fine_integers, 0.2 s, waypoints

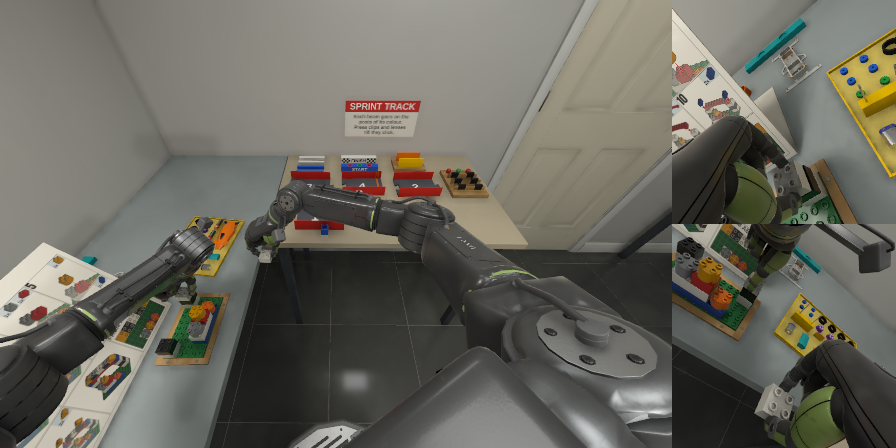R 581 -92 883, -1 0 -100, 55 83 -1, 14, tips 16 27 124, 16 67 125, 7 45 62, -11 42 56, -22 42 51. L 596 135 849, 0 1 -100, -48 -88 -1, 14, tips 13 -28 124, 15 -67 125, 7 -45 62, -10 -43 55, -22 -41 50. Base. Camera 95 -42 1439, 62 -36 -70, -50 -87 0
58096,-9171,88339,-9016,-30018,99,1381,1564,2708,12377,1562,6671,12486,660,4507,6224,-1051,4249,5596,-2194,4158,5101,59570,13521,84896,-30330,7689,72,1353,1333,-2772,12371,1470,-6723,12504,657,-4527,6243,-982,-4282,5548,-2172,-4140,5045,0,0,0

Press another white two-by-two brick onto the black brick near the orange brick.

58159,-9142,88293,-9013,-30017,114,0,1930,6343,10779,2161,3052,10780,660,4509,6216,-1074,4275,5566,-2120,4078,5158,59464,13686,84683,-30348,7719,93,58,1793,-6366,10790,2208,-3025,10719,658,-4530,6235,-993,-4304,5515,-2132,-4141,5048,-6,-5,-1
